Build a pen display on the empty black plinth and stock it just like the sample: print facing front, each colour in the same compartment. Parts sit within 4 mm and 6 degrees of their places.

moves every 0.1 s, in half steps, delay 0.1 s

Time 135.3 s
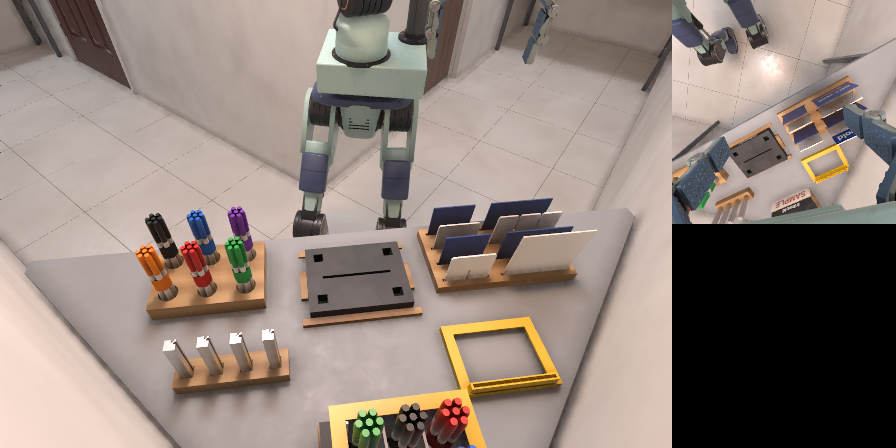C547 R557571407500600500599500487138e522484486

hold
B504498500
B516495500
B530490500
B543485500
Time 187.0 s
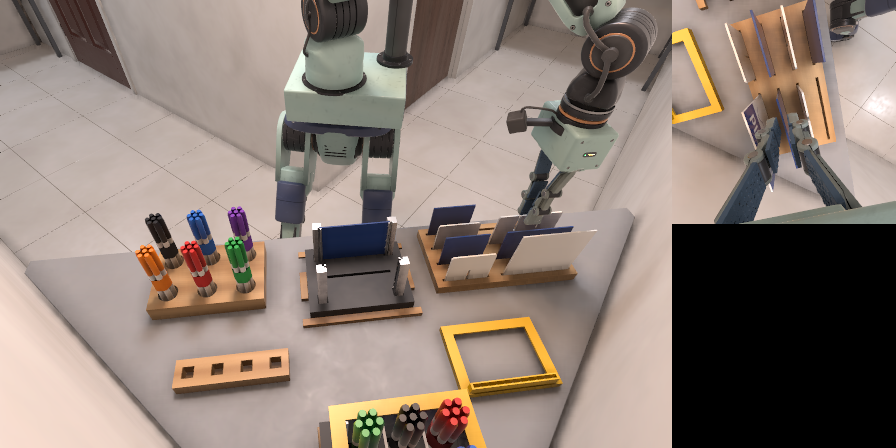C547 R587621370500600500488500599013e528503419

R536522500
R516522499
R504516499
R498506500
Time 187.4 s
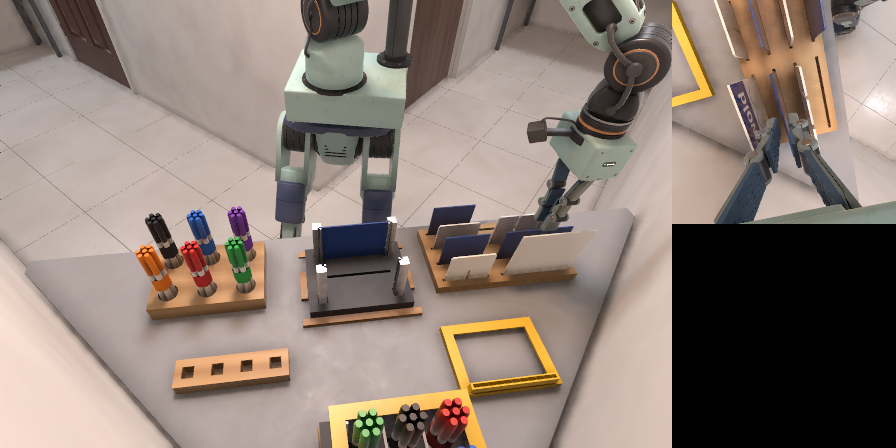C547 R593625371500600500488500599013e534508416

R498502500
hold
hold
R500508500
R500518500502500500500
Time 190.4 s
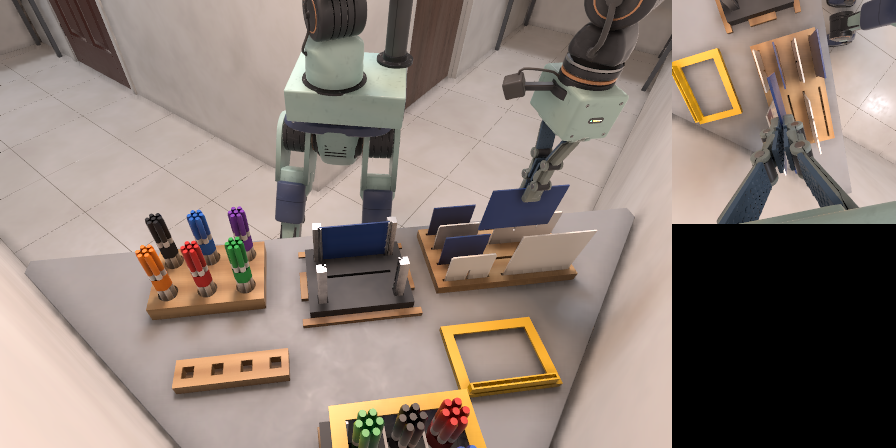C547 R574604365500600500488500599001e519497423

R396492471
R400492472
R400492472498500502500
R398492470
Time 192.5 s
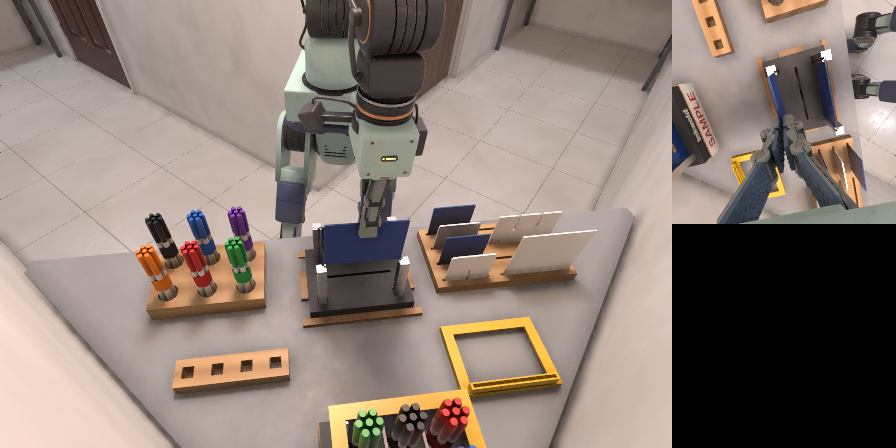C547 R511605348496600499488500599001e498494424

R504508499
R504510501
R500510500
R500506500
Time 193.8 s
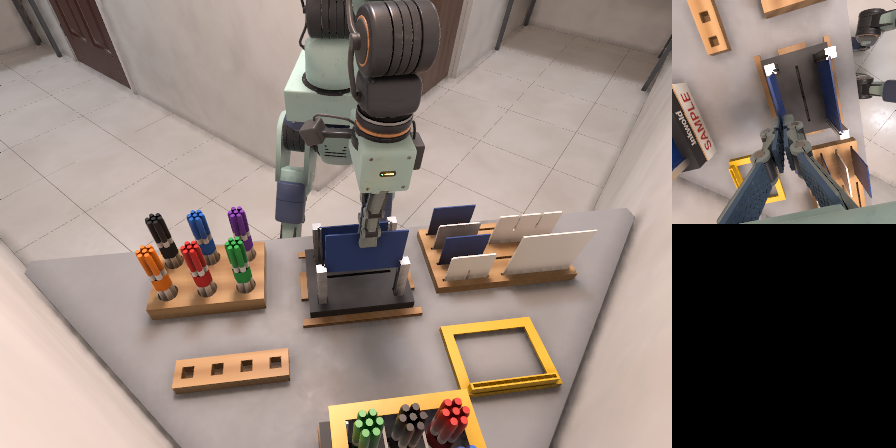C547 R511611347497600499488500599001e498495422

R496552501e500514478
R500554502
R502550500
R500546500
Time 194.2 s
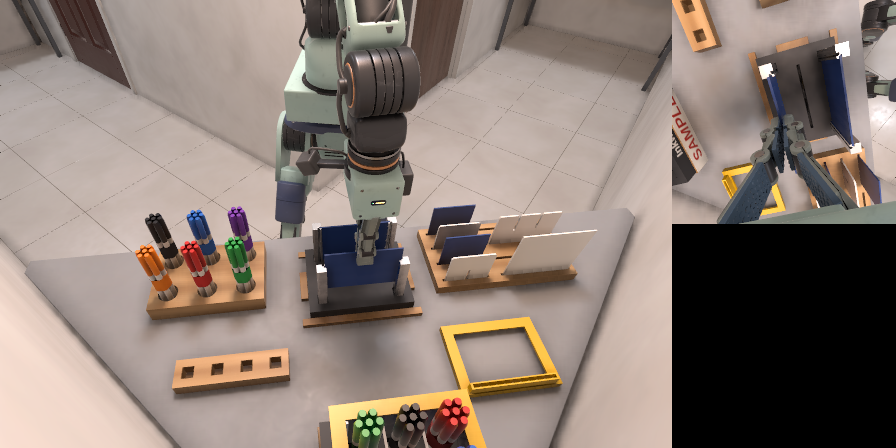C547 R511622347499600500488500599001e498498417

R500532500
R500516500
R500506500
hold
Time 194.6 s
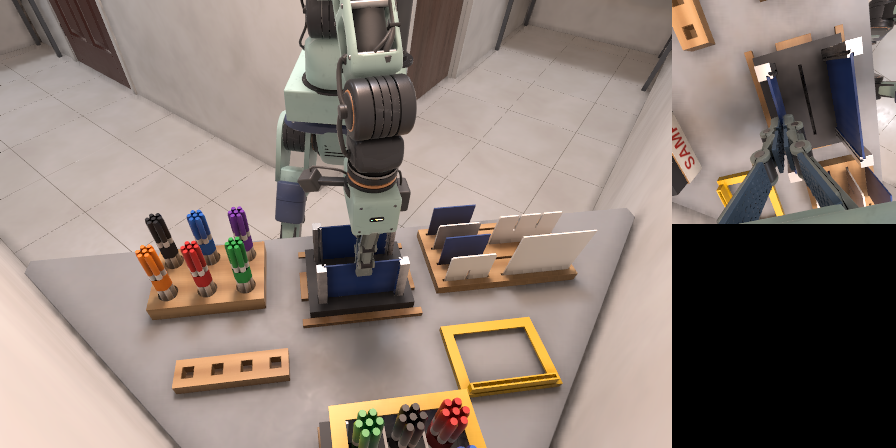C547 R511628347499600499488501599001e498501413

hold
R500502500500500500510
R500502500500500500507
R500502500
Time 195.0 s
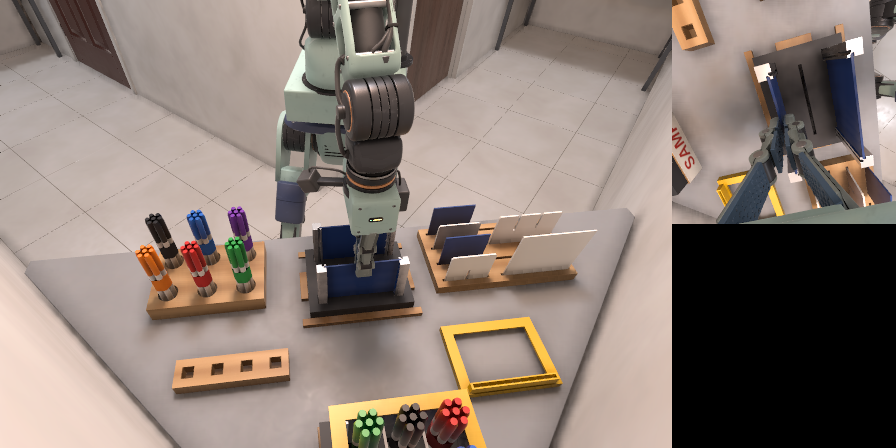C547 R511628347500600499488501599009e498501413

hold
R500494500
R500480500
R502464500
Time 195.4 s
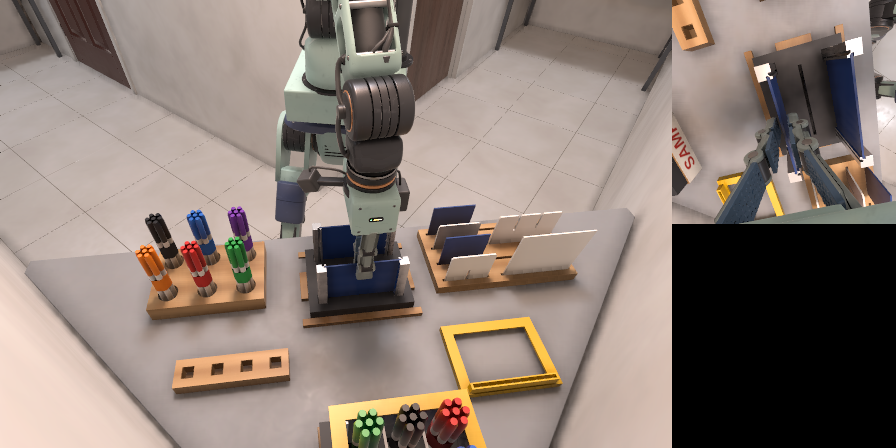C547 R511628347500600500488500599013e498501413

R502452502
R510454511
R526464524
R549482539
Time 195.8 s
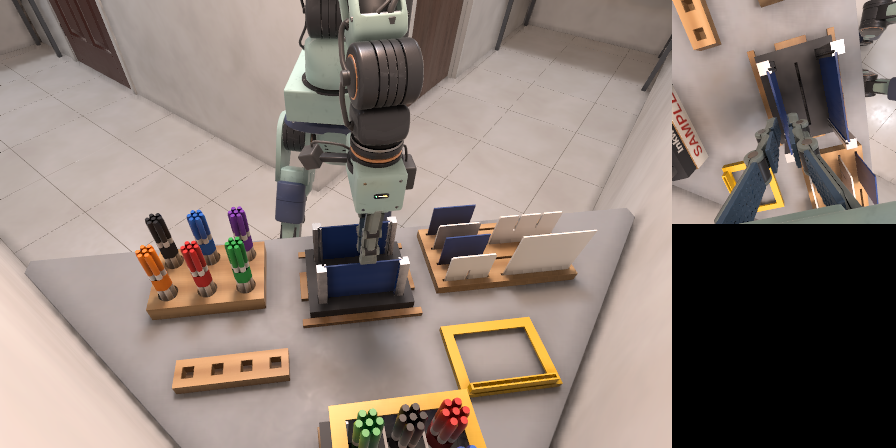C547 R512618349500600499488501599013e498497418

R568496556
R580506566
R582510568
R582510568
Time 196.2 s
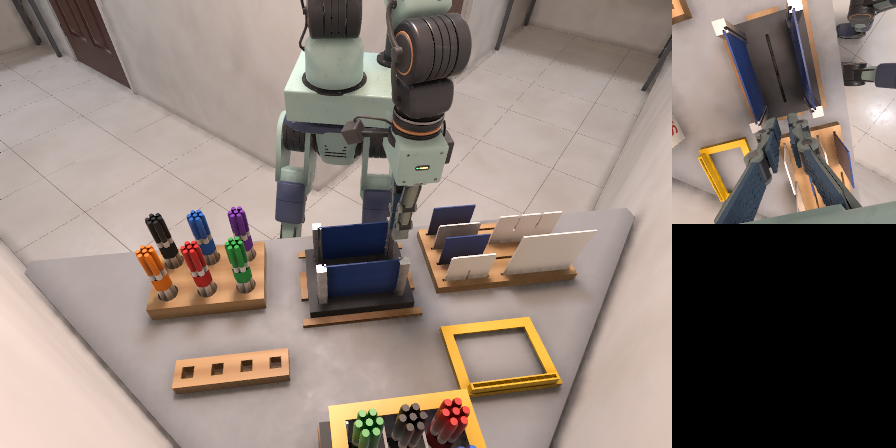C547 R527618361500600499488501599013e503493425

R582510568
R582510570
R582512570
R573514561
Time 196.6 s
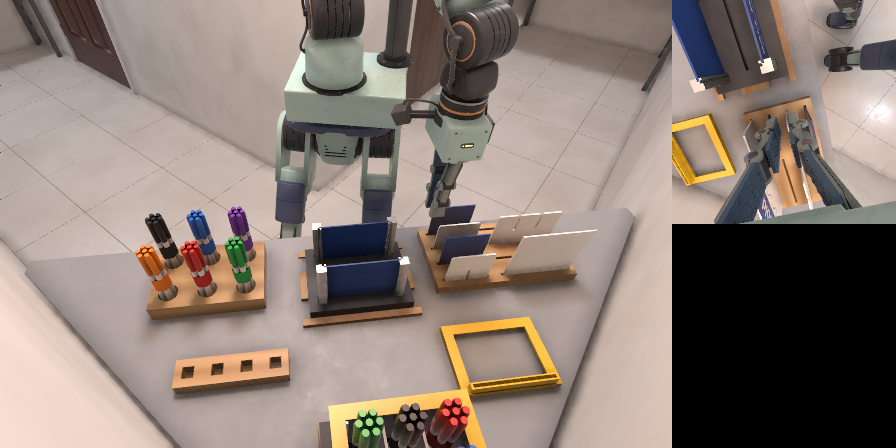C547 R545620376499600499488501599013e509491430

R561518551502500498500
R540522532
R519524515
R507518505
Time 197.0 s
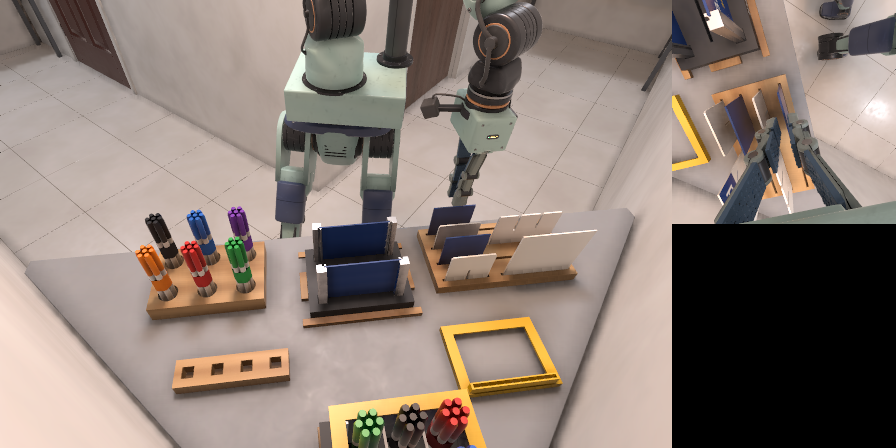C547 R557624385500600499488501599013e514492431

hold
hold
hold
R498508500
R498520500
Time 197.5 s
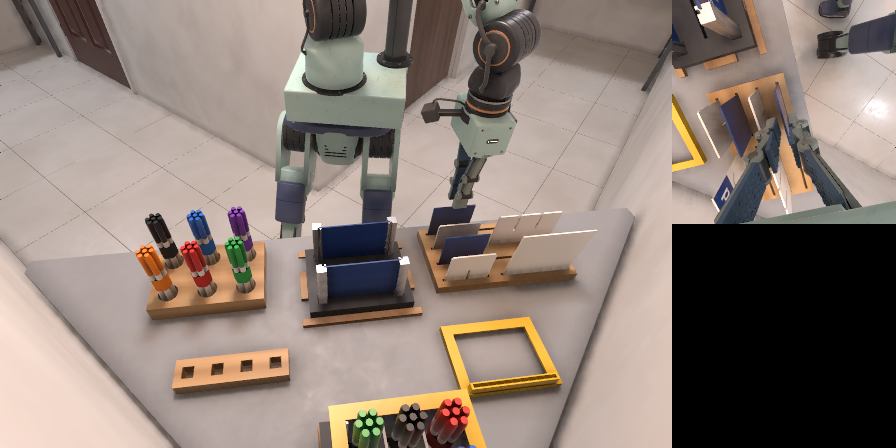C547 R557626386500600500488500599013e515493430

R500530498
R500534498
R500526500
R500516502
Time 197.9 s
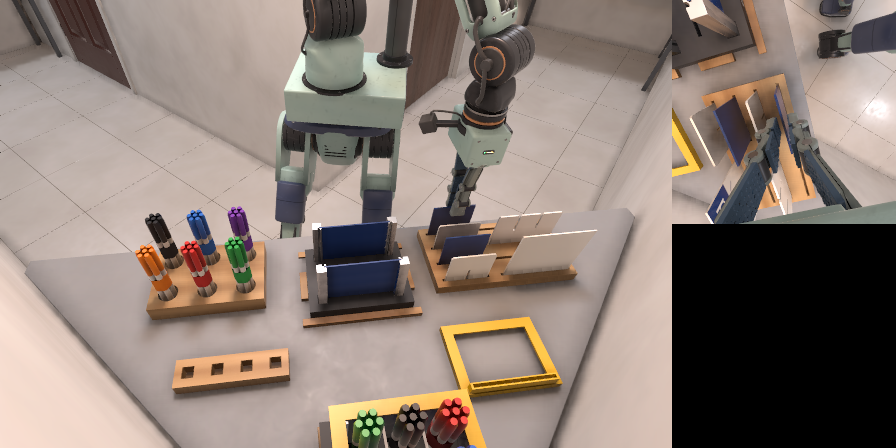C547 R557632385500600500488500599013e517495426

hold
hold
hold
R500500500500500500487
hold
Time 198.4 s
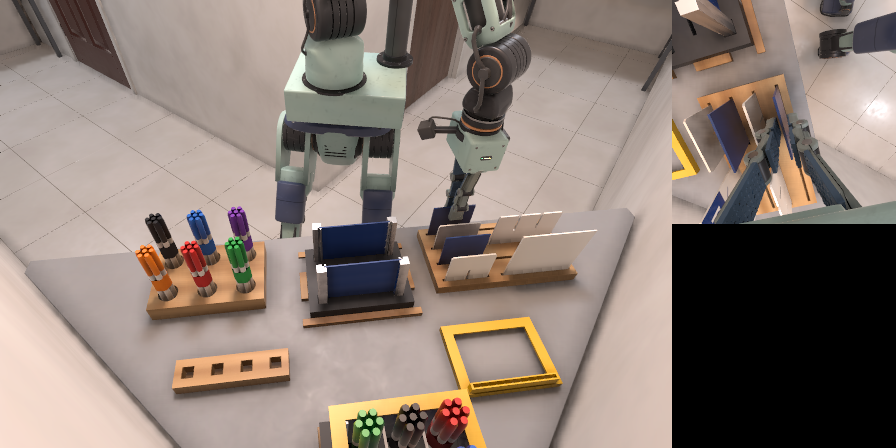C547 R557634386500600500488500599013e518496425

hold
hold
hold
hold
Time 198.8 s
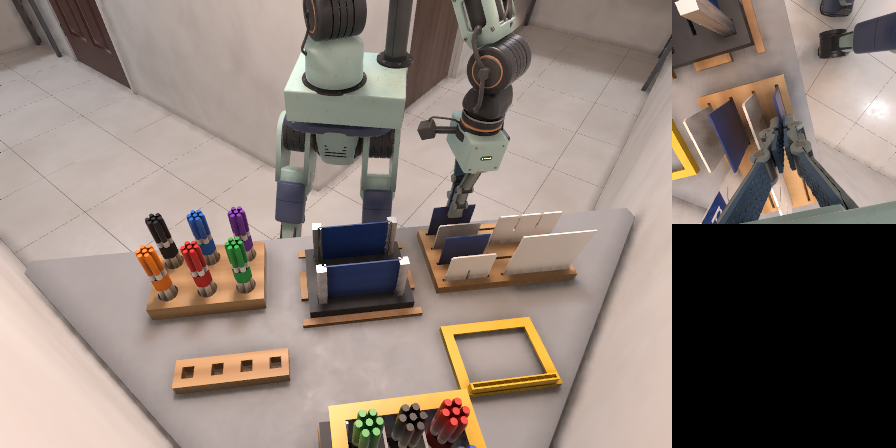C547 R557634385500600500488500599002e518496425

R500494500
R500484500
R500468500
R500452500
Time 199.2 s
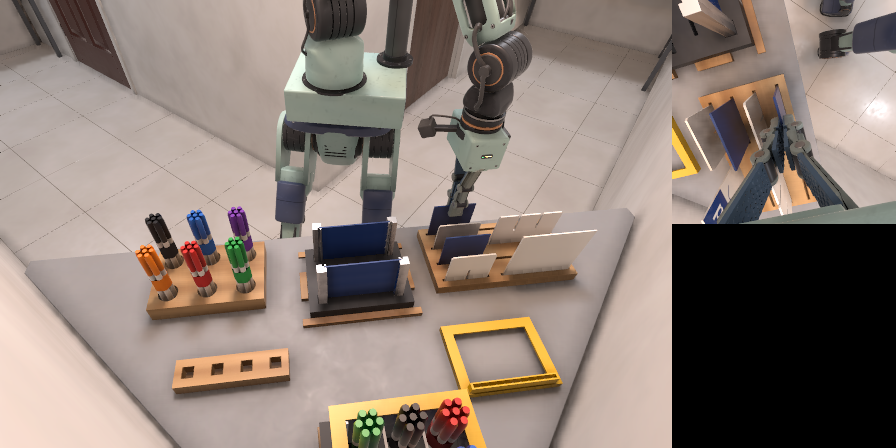C547 R557632385500600500488500599001e517495426

R491436495500506500500
R478422487500516500500
R465424483502524502500
R456436479502532502500
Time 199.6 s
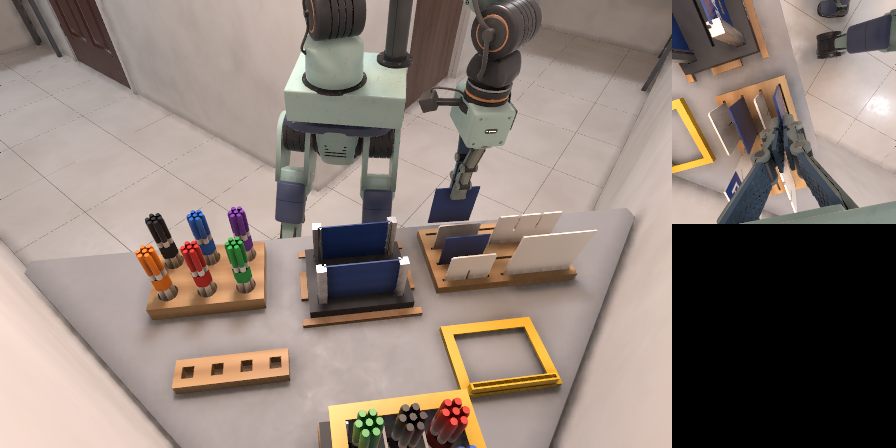C547 R555619384501600499494501600001e512490435

R452454478502534502500
R451466476502536502500
R449474474502536502500
R449480474502536502500
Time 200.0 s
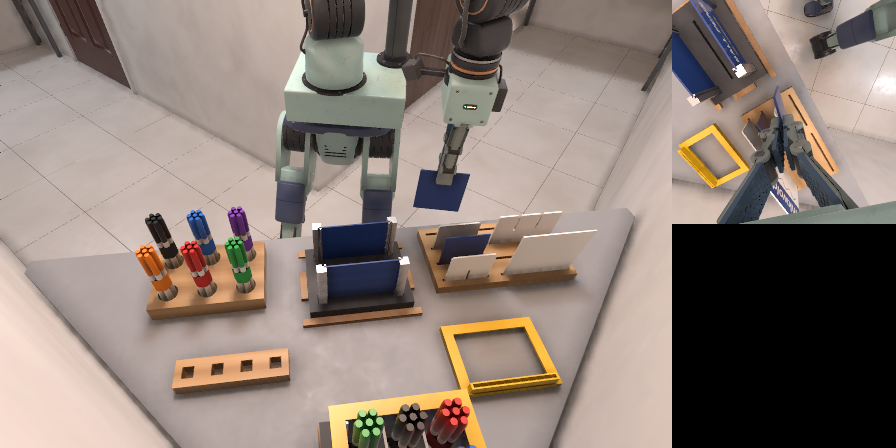C547 R545607380500600501518499598001e508487441

R449484476500536502500
R449486476500536502500
R449488476500534502500
R449492476502536502500
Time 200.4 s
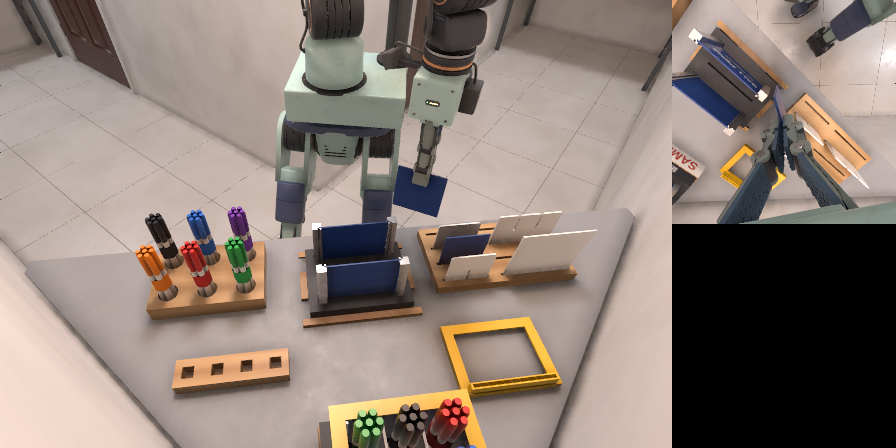C547 R534604374500600502544499590001e505487442

R449494476502536502500
R449494476500536502500
R449494476500536502500
R451496476500536502500
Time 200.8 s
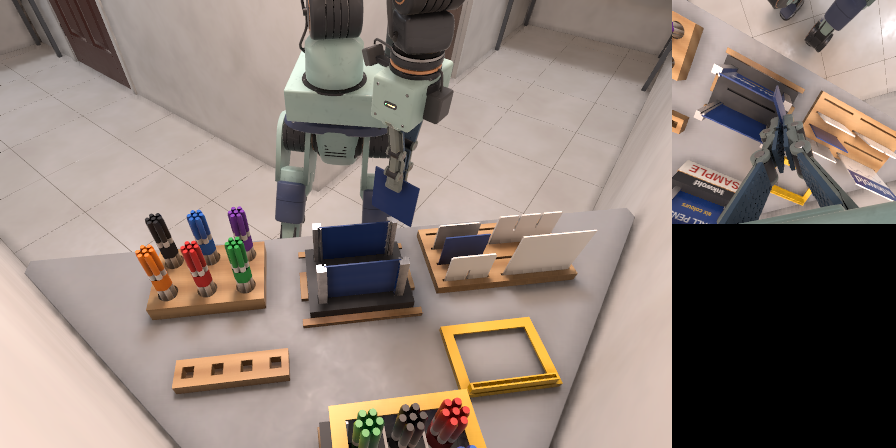C547 R523602369500600503567498574001e503487440

R451496476500534502500
R451494476500534502500
R450494478500536502500
R449496476501536504500
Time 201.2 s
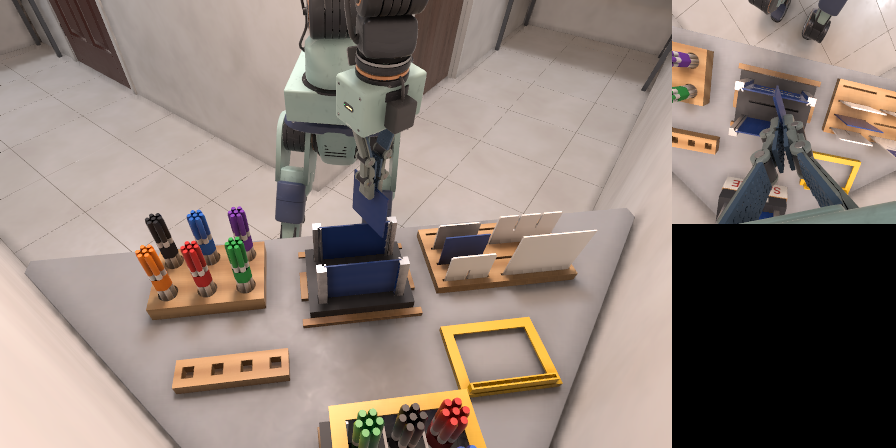C547 R512601364500600504584498554001e502488437

R451496476501534504500
R449496474500536502500
R450502478500534502500
R454508479500532502500
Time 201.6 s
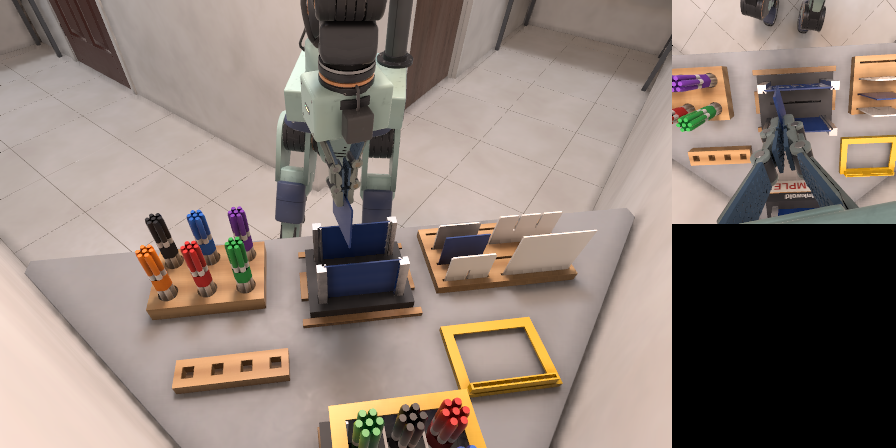C547 R501600359499600505596499529001e500490433

R467512483500524502500
R484516490500512502500
R495514497
hold
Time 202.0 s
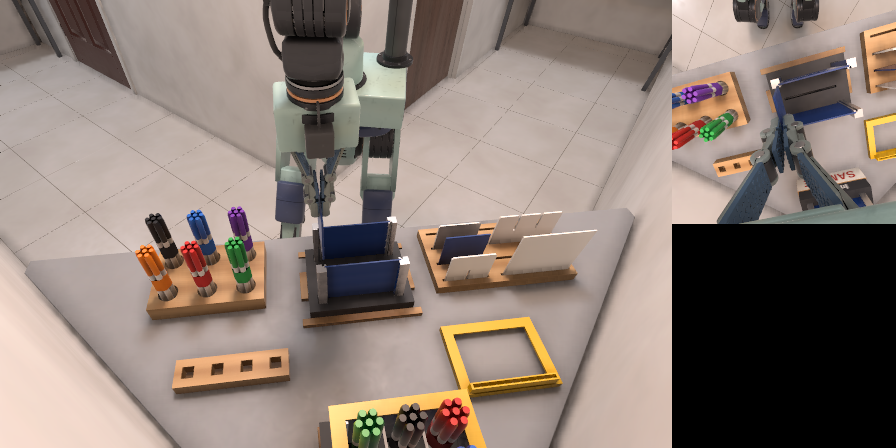C547 R493602355499600506599500512001e499492429

hold
R500500502
hold
R500502500500500498500
R500508500
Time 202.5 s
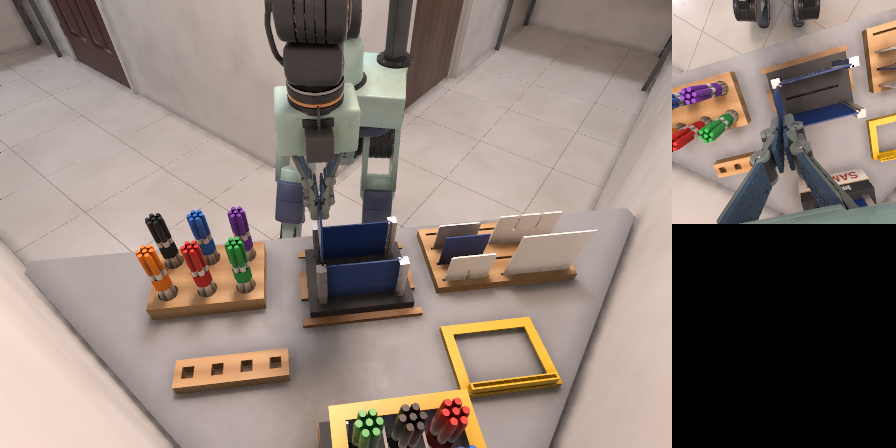C547 R493603355499600505599501512001e499492428

R500510500
R500510500
R500508498
R499508496
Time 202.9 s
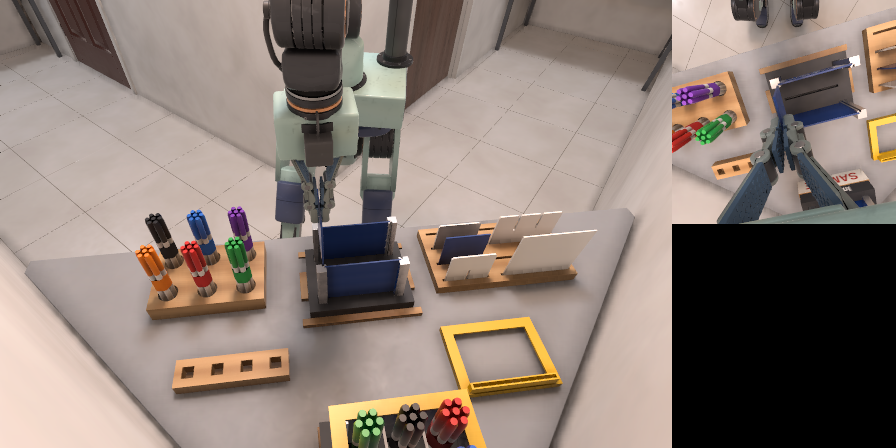C547 R493605355499600505599500511001e499492428

R501510496
R502510500
R500508502
hold
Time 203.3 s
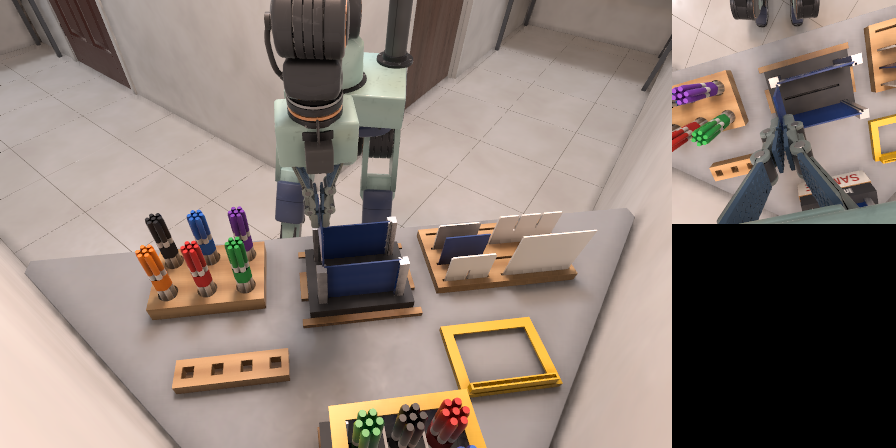C547 R493607354499600505599500511001e499493426

hold
hold
R500510502498500500500
R499522504496500499500
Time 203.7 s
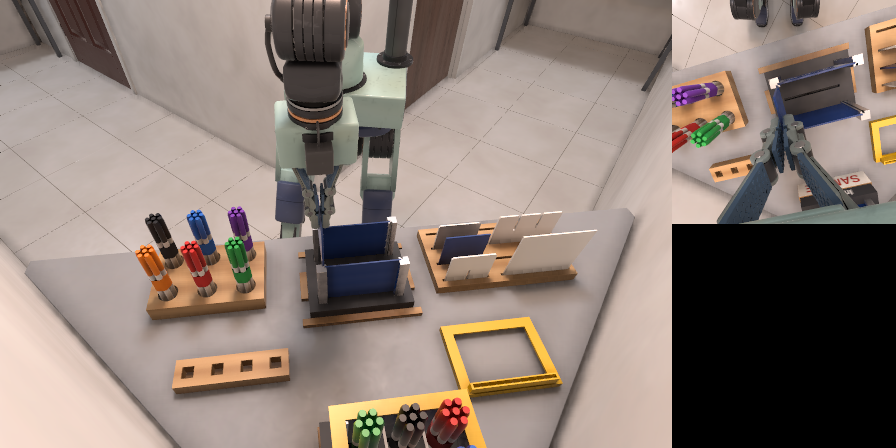C547 R493608355499600505599500511001e499493426

R499536506492500499500
R499546508490500500500
R501552506494500499500
R500554502e506514477
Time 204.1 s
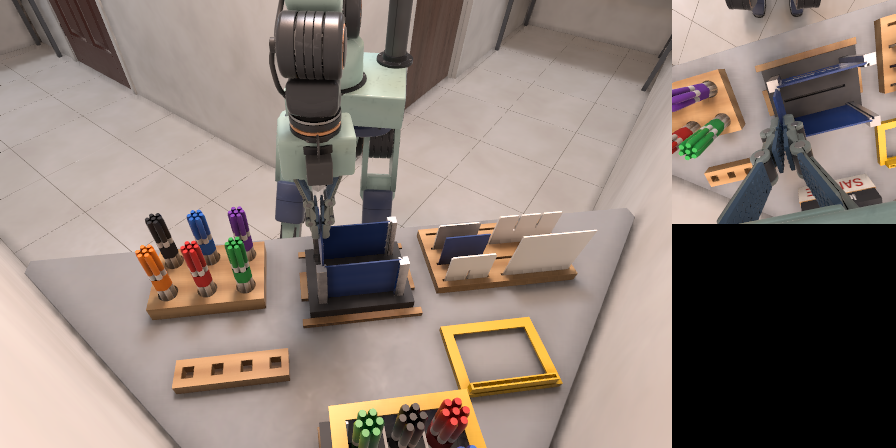C547 R493616356500600500599500512001e498493426

R500550500
R500544500
R500532500
R500520500
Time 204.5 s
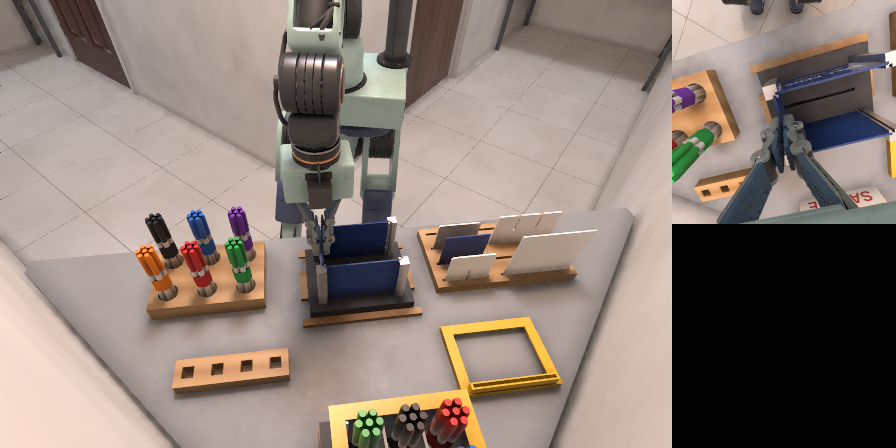C547 R493627356500600500599500511001e499496421

hold
R500502500
hold
hold
R500502500500500500510
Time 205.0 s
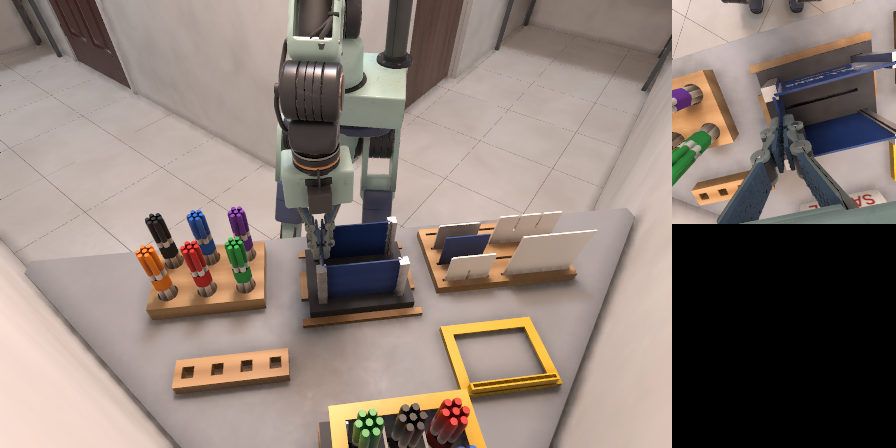C547 R493628356500600499599500512001e499497419

R500502500500500500507
hold
hold
R500492500
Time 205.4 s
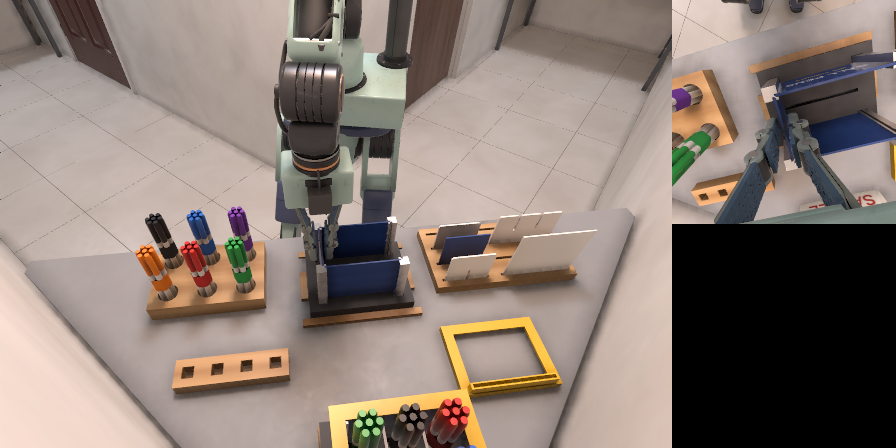C547 R493628356500600499599500512013e499497419

R500480500
R500466500
R502454502500498500500
R514454502500490500500
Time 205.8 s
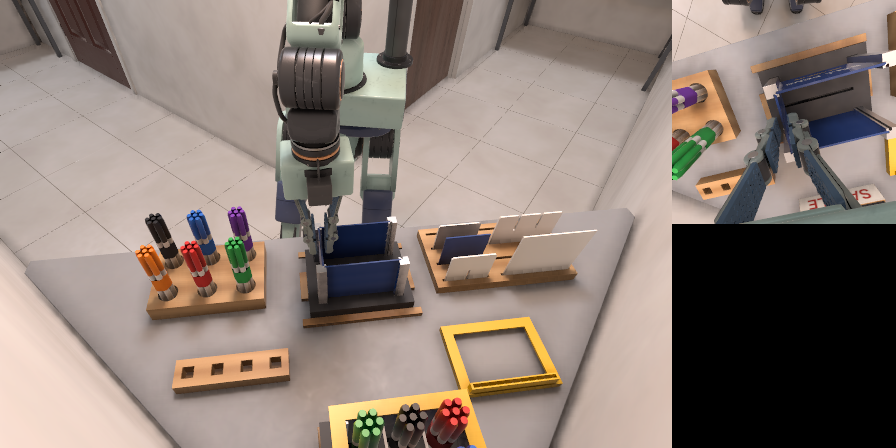C547 R493623356500600499599500512013e499496421

R533466505500478500500
R546480507500470500500
R552492508500464500500
R554500509500462500500
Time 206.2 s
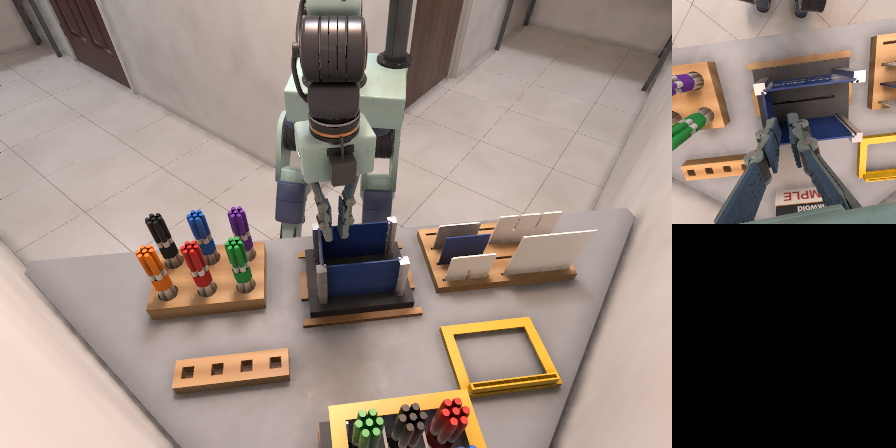C547 R501616357500600499596500529013e500493427

R556506509500462500500
R556506509500462500500
R554506509502462500500
R554506509502462500500
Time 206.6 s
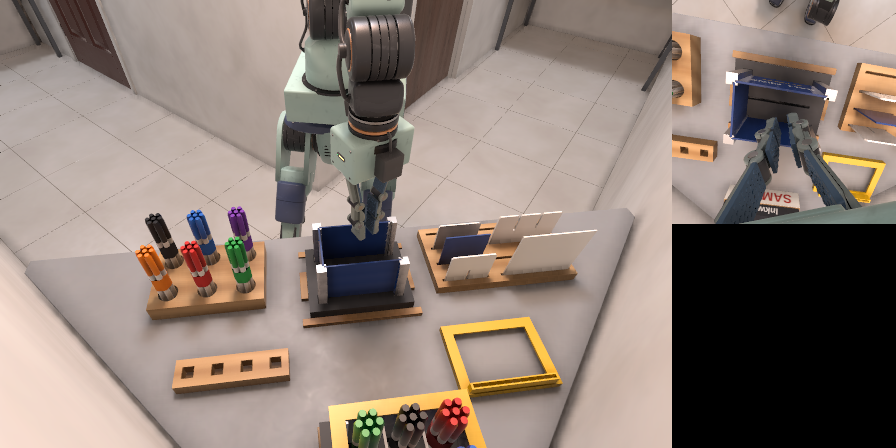C547 R513617359500600499583500555013e503492428

R556506509500462500500
R554504509500464500500
R554504509500462498500
R556504509500462498500
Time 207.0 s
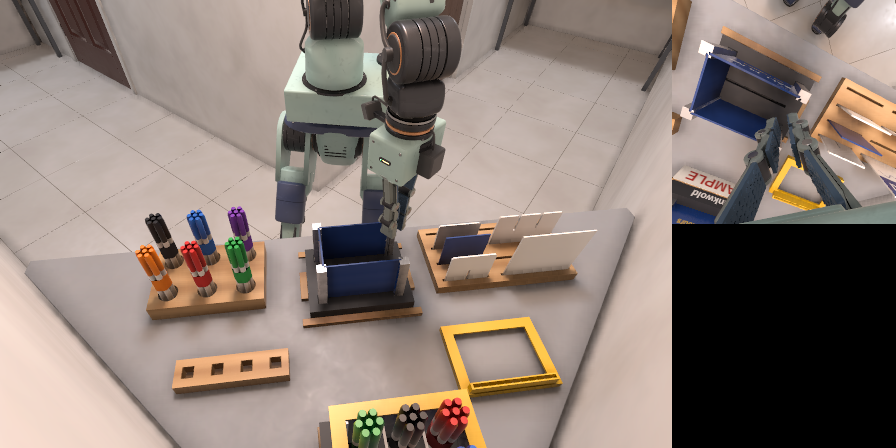C547 R525618361500600500564500577013e505493427

R554504509500464500500
R556506509500462500500
R556506509500462500500
R556506509500462500500
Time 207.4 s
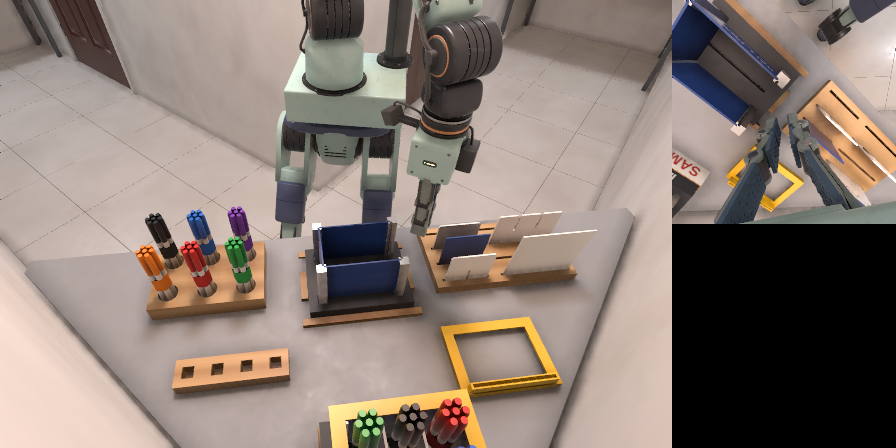C547 R537620363500600500540500592013e508494425

R554504509500462498500
R554506509500462498500
R556506509500462500500
R556510507500464500500
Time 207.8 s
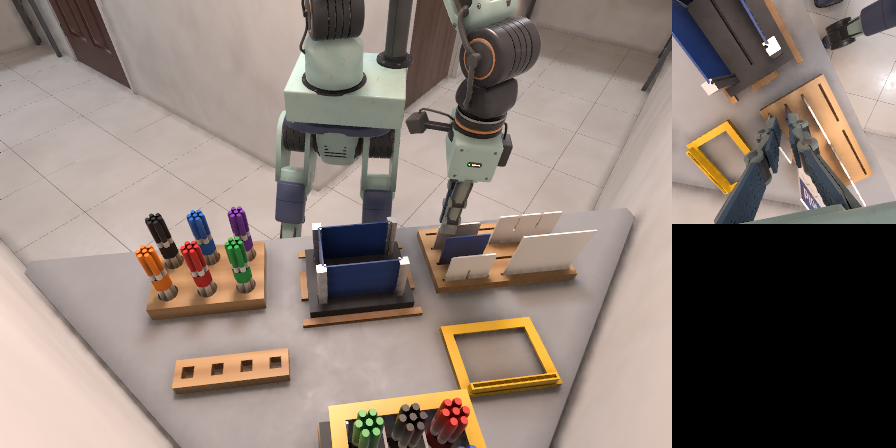C547 R549621365500600500512500599013e511496423

R552516508500464500500
R539518506500472498500
R521520505500486498500
R507516503
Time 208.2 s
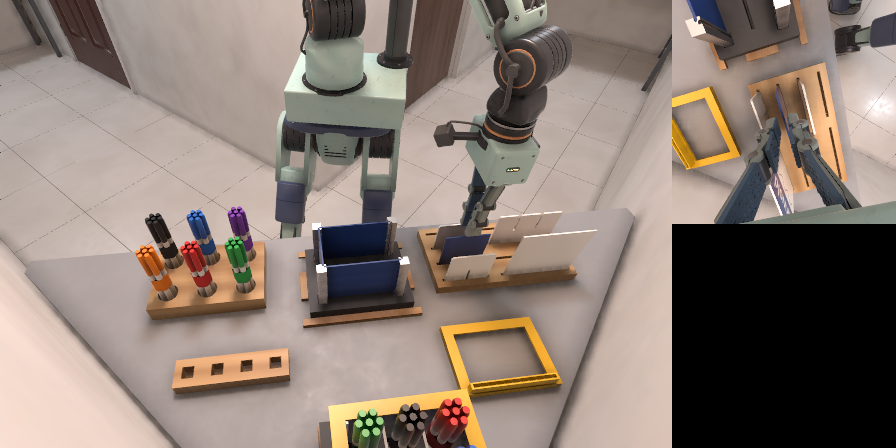C547 R559624367500600500489500599013e515499419

hold
R500502500500500500500
hold
hold
R500508500
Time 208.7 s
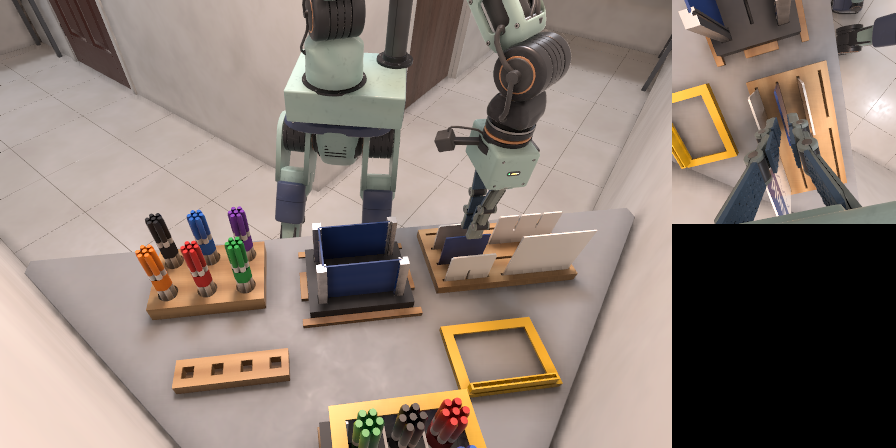C547 R559626367500600500488500599013e516499418

R500518500
R500530498
R500536498
R498528500
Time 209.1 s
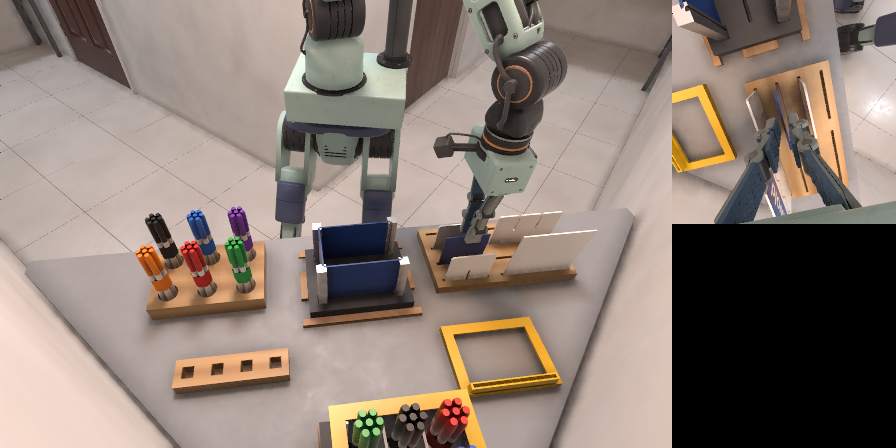C547 R559630367500600500488500599013e517501416

R500516500
R500506500
hold
hold
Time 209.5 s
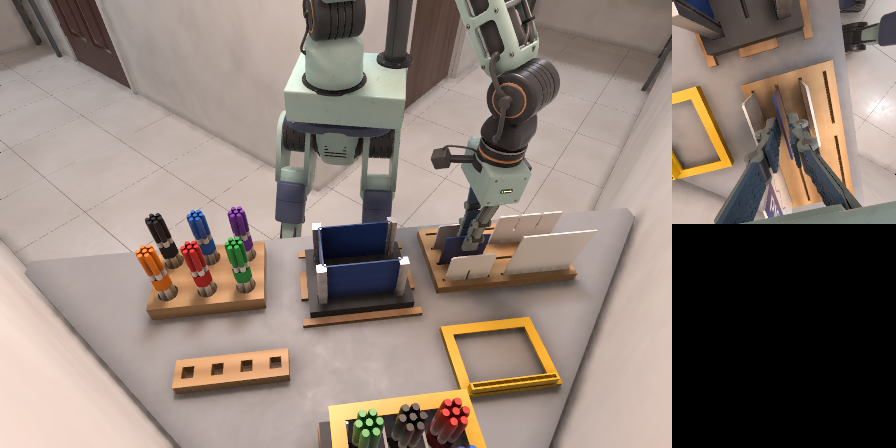C547 R559634367500600500488500599013e518503414

R500500500500500500487
hold
hold
hold
